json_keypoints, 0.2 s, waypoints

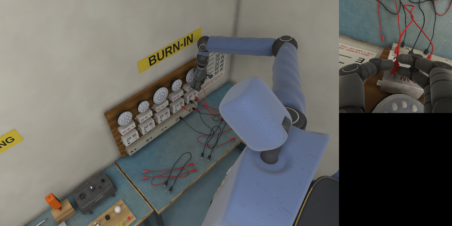R 718 -692 278, 13 -5 -99, -2 100 -5, 5, tips 0 -14 158, 15 13 160, -15 13 161. Base. Camera 8 395 1424, 47 -50 -73, -78 -61 -8
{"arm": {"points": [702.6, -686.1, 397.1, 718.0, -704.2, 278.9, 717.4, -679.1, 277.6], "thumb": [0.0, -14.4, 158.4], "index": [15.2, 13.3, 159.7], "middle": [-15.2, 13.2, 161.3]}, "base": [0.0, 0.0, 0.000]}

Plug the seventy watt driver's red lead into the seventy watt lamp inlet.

{"arm": {"points": [705.5, -686.3, 397.3, 721.0, -702.0, 279.0, 720.5, -682.0, 277.9], "thumb": [0.0, -5.6, 153.4], "index": [15.2, 7.2, 156.7], "middle": [-15.2, 3.2, 156.2]}, "base": [0.0, 0.1, 0.000]}
